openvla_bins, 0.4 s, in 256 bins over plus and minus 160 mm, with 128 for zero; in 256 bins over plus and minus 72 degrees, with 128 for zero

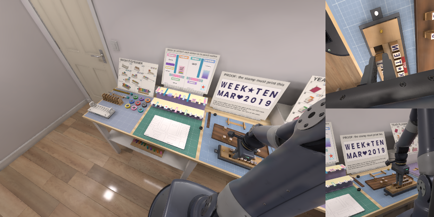R 411 260 613, 0 69 72, 38 -67 64, 14. Base. Camera 686, 0 -69 -72

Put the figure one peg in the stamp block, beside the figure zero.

129 130 129 128 128 128 0 128 128 128
